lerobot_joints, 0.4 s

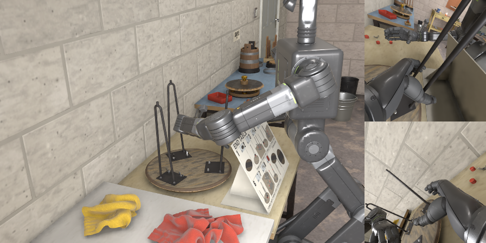R joints -38 8 24 108 138 -39 -31, 293 -307 155, 64 77 4, 77 -64 5, 87, tips 15 -4 124, 21 98 125, 4 98 125, -13 98 121, -28 99 105. L joints 65 6 -94 66 130 -81 -32, 268 -70 151, -79 22 -57, 23 97 7, 84, tips 15 3 124, 21 -97 125, 5 -96 125, -13 -98 121, -28 -98 106. Torso joints 331. Base. Camera 381 1360 818, 5 -93 -37, -100 -4 -4
{"right_j1.pos": -38.0, "right_j2.pos": 8.1, "right_j3.pos": 24.5, "right_j4.pos": 107.5, "right_j5.pos": 138.4, "right_j6.pos": -39.0, "right_j7.pos": -31.3, "right_grip.pos": 91, "right_thumb_x.pos": 15.2, "right_thumb_y.pos": -4.5, "right_thumb_z.pos": 124.2, "right_index_x.pos": 20.9, "right_index_y.pos": 97.8, "right_index_z.pos": 125.4, "right_middle_x.pos": 4.0, "right_middle_y.pos": 97.8, "right_middle_z.pos": 125.3, "right_ring_x.pos": -12.8, "right_ring_y.pos": 98.4, "right_ring_z.pos": 121.5, "right_little_x.pos": -27.7, "right_little_y.pos": 98.7, "right_little_z.pos": 105.2, "left_j1.pos": 65.1, "left_j2.pos": 6.4, "left_j3.pos": -93.6, "left_j4.pos": 66.4, "left_j5.pos": 129.7, "left_j6.pos": -80.7, "left_j7.pos": -32.4, "left_grip.pos": 88, "left_thumb_x.pos": 14.8, "left_thumb_y.pos": 3.0, "left_thumb_z.pos": 124.0, "left_index_x.pos": 20.8, "left_index_y.pos": -96.9, "left_index_z.pos": 125.0, "left_middle_x.pos": 4.5, "left_middle_y.pos": -96.1, "left_middle_z.pos": 125.3, "left_ring_x.pos": -12.5, "left_ring_y.pos": -97.5, "left_ring_z.pos": 121.2, "left_little_x.pos": -28.0, "left_little_y.pos": -97.8, "left_little_z.pos": 105.7, "t1.pos": 330.7, "forward.pos": 0.0, "left.pos": 0.0, "turn_left.pos": 0.0}

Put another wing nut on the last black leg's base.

{"right_j1.pos": -38.0, "right_j2.pos": 8.1, "right_j3.pos": 24.5, "right_j4.pos": 107.5, "right_j5.pos": 138.4, "right_j6.pos": -39.0, "right_j7.pos": -31.3, "right_grip.pos": 91, "right_thumb_x.pos": 14.9, "right_thumb_y.pos": -5.2, "right_thumb_z.pos": 124.2, "right_index_x.pos": 20.9, "right_index_y.pos": 97.5, "right_index_z.pos": 125.4, "right_middle_x.pos": 4.0, "right_middle_y.pos": 97.8, "right_middle_z.pos": 125.3, "right_ring_x.pos": -12.8, "right_ring_y.pos": 98.6, "right_ring_z.pos": 121.4, "right_little_x.pos": -27.9, "right_little_y.pos": 99.3, "right_little_z.pos": 104.9, "left_j1.pos": 67.0, "left_j2.pos": 3.7, "left_j3.pos": -91.9, "left_j4.pos": 60.9, "left_j5.pos": 130.8, "left_j6.pos": -84.5, "left_j7.pos": -33.0, "left_grip.pos": 88, "left_thumb_x.pos": 14.7, "left_thumb_y.pos": 3.5, "left_thumb_z.pos": 124.1, "left_index_x.pos": 20.4, "left_index_y.pos": -96.9, "left_index_z.pos": 124.9, "left_middle_x.pos": 4.6, "left_middle_y.pos": -96.3, "left_middle_z.pos": 125.3, "left_ring_x.pos": -12.5, "left_ring_y.pos": -97.7, "left_ring_z.pos": 121.2, "left_little_x.pos": -28.0, "left_little_y.pos": -97.9, "left_little_z.pos": 106.2, "t1.pos": 330.7, "forward.pos": 0.1, "left.pos": -0.1, "turn_left.pos": 0.0}
